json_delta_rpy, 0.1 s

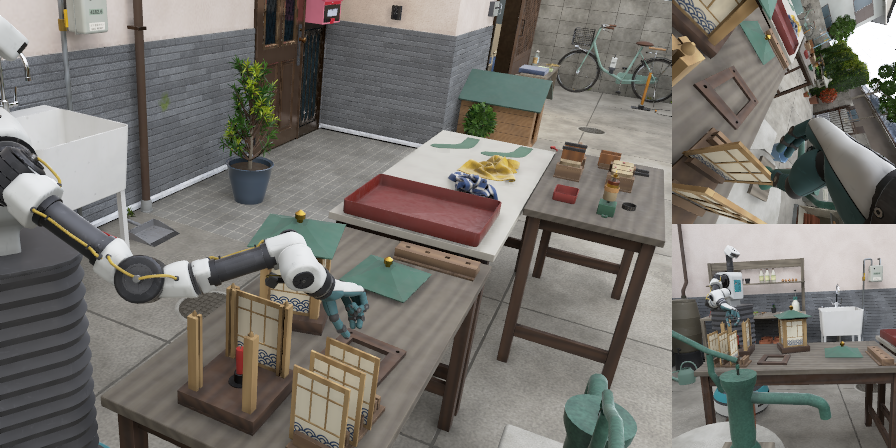R 589 -599 997, 25 -36 -90, 90 43 7, 26, tips 15 26 124, 24 68 125, 6 68 125, -10 40 66, -21 39 60. Base. Camera -142 -1511 1758, 54 74 -40, 83 -56 8

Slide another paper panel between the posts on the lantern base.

{"arm": {"position": {"x": 0.0, "y": -1.1, "z": -6.0}}}
